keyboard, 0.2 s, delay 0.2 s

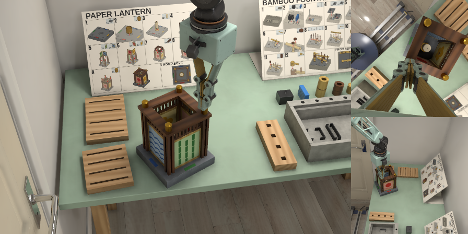R 73 777 949, 0 100 0, -76 0 65, 0. Base. Camera 1019, -1 66 75, 100 1 0

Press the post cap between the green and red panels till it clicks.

> f3
